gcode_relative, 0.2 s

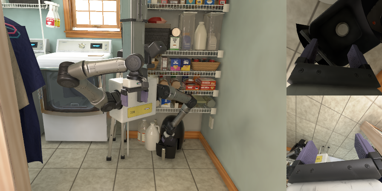R 441 -292 919, 0 0 -100, 0 -100 0, 94. L -167 526 207, -39 9 -92, 23 97 0, 77. Base. Camera 1162 -793 1201, -76 58 -28, 60 80 2

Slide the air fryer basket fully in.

T2 G91 G1 X2.2 Y-3.1 Z0.0 A0.7 B-0.3 C0.7 S76.5
